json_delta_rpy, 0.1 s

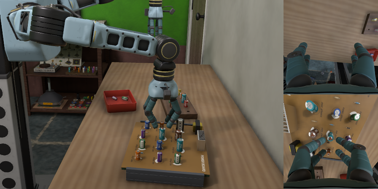R 493 -450 84, 0 0 -100, -100 1 0, 24, tips 18 -20 131, 19 20 131, -19 20 131, -19 -21 131. L 543 177 232, 0 0 -100, 0 -100 0, 112, tips 19 66 131, 19 -66 131, -19 -66 131, -19 66 131. Base. Camera 359 -1288 480, 8 93 -35, 100 -8 2

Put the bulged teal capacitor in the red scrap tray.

{"right": {"position": {"x": 0.1, "y": -0.5, "z": -2.9}, "grip": 0.22}}
